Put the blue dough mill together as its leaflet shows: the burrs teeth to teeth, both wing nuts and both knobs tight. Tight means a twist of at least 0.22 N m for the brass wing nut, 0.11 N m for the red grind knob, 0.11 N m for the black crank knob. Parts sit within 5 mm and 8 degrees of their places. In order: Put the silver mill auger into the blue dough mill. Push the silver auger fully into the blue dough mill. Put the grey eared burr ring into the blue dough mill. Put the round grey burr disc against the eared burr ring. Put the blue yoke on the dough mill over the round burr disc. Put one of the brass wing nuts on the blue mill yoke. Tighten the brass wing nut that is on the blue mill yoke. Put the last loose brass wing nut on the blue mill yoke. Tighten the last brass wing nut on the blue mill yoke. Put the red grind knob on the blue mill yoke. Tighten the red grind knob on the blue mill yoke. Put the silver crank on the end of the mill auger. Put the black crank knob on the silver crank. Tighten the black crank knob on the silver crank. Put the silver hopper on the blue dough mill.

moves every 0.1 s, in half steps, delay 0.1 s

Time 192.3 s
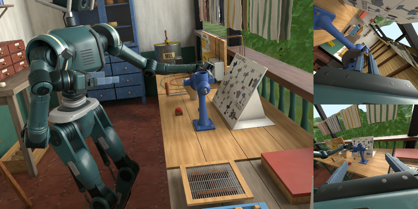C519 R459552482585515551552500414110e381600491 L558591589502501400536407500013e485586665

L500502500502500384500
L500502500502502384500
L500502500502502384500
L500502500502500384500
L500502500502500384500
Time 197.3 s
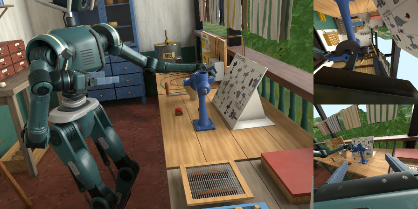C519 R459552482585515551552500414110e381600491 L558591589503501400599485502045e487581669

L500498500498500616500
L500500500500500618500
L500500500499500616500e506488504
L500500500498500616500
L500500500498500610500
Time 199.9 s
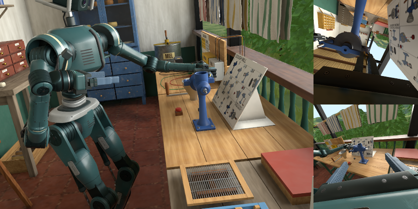C519 R459552482585515551552500414110e380600491 L558591589502502400600495502013e487581669

L499500503501500384500
L499500503502502382500
L499502503502502384500
L499502503502502384500
L499502503502502384500e494516481
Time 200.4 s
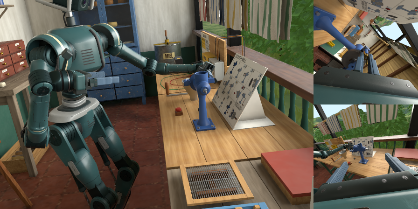C519 R459552482585515551552500414110e380600491 L558591589502501400537407500013e485585665

L499502503502502384500
L499502503502502384500
L499502503502502384500
L499502503502502384500
L499502503502502384500
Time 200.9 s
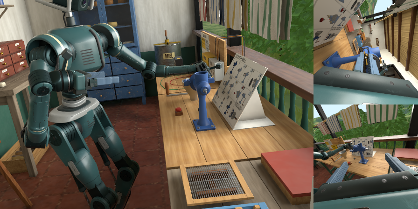C519 R459552482585515551552500414110e380600491 L558591589503501400438421498013e484588661

L499504503502502384500
L499504503502502384500
L499504503502502384500
L499504503502502384500
L499504503504502383500
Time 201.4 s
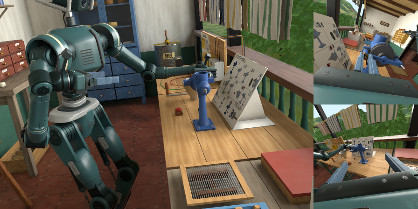C519 R459552482585515551552500414110e380600491 L558591589502501400401514498013e483590658

L499504503504500383500
L499504503502502384500
L499504503502502384500
L499504503502502390500e498506486
L499504503503500430500
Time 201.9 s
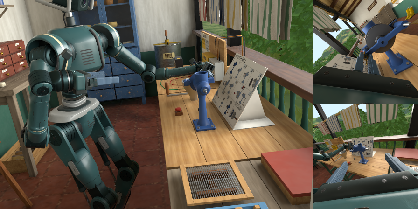C519 R459552482585515551552500414110e380600491 L558591589502501400453588500013e483591656

L499504503502500472500
hold
hold
L499504503501500502532
hold
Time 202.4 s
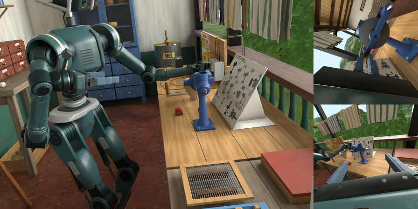C519 R459552482585515551552500414110e381600491 L558591589502501400483599500013e483592654

hold
hold
hold
hold
L500498500500500506500
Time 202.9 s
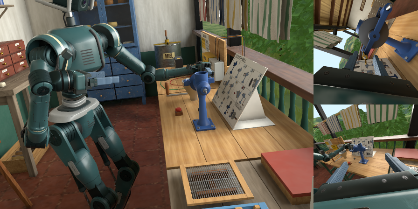C519 R459552482585515551552500415110e381600491 L558591589502501400482598501045e483592655

L500498500501500542500
L500500500499500582500
L500500500498500604500
L500500500499500608500
L500500500499500608500
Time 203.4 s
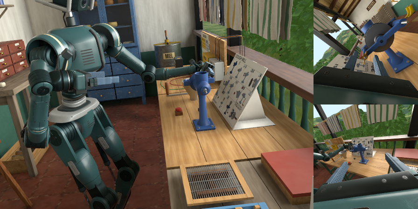C519 R459552482585515551552500414110e381600491 L558591589502501400439579500045e483591656

L500500500499498608500
L500500500499498608500e500498506
L500500500499498608500
L502500499497498608500
L500500500497498608500
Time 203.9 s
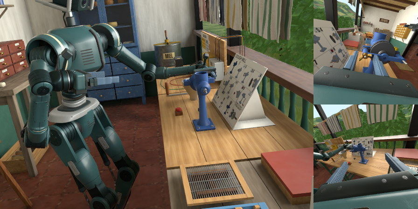C519 R459552482585515551552500414110e381600491 L558591589502502400400495498045e483590659

L500500500499500608500
L501500502499500608500
L503498501499498608500
L500500500499498601500
L500500500498500566500
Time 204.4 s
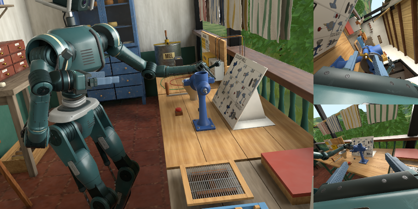C519 R459552482585515551552500414110e381600491 L558591589502502400456410497045e484587663

hold
hold
L500500500502500499461
hold
hold
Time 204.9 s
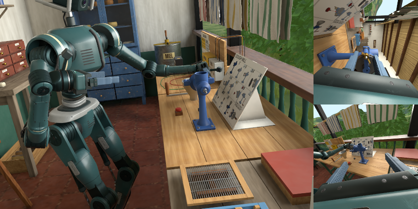C519 R459552482585515551552500414110e381600491 L558591589502501400475403498039e485587663

hold
L500502500
hold
L500502500499500492500
L500502500500500456500
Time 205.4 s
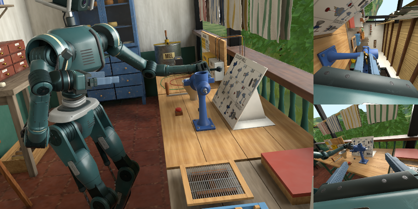C519 R459552482585515551552500414110e381600491 L558591589502502400474403498013e485587663

L500502500501500418500
L500502500500500397500
L500502500501502392500
L500502500501502392500e496510480
L500502500501502392500
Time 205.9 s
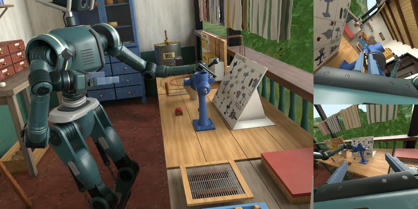C519 R459552482585515551552500414110e380600491 L558591589502501400414449497013e484589660

L498502501503502392500
L498502501502502390500
L498502501502502390500
L498502501503502392500
L498502501503502392500
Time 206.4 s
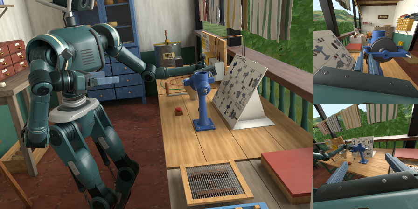C519 R459552482585515551552500414110e381600491 L558591589503501400406534498013e483590657

L498502501503502398500
L498502501503502432500
hold
hold
hold
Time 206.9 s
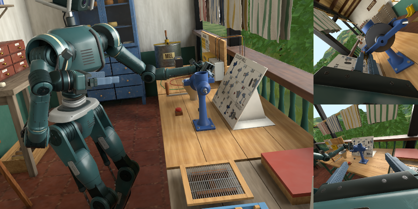C519 R459552482585515551552500414110e380600491 L558591589503501400447585500013e483591656

L498502501501502497535
hold
hold
hold
hold
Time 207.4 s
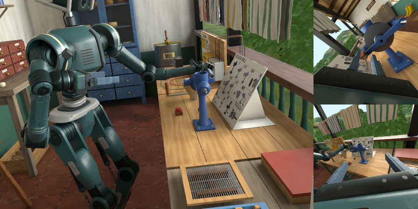C519 R459552482585515551552500415110e381600491 L558591589502501400448585500036e483591656

hold
L500500500
hold
L499500504
L499500511
L500496521
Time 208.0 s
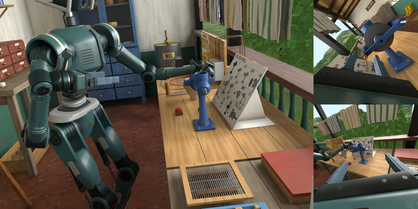C519 R459552482585515551552500414110e381600491 L558591590502502400448585501048e483591656

L500490532
L500484538
L500480544
L499478542
L499478536
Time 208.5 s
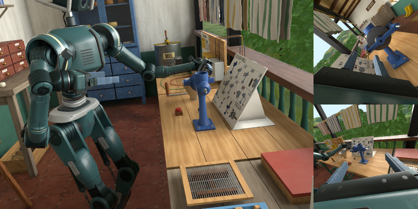C519 R459552482585515551552500415110e381600491 L558588599502502400448585501048e483590661

L499484523499500517500
L499492511499498549500e498500507
L499498503499498574500
L499500498497500583500
L500500500499500582500
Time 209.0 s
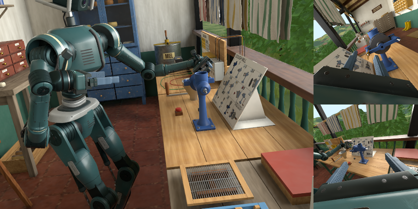C519 R459552482585515551552500414110e381600491 L557585603502501400416554499048e482588665

L502500499500500584500
L501498502498498566500
L500500500498500534500
hold
hold
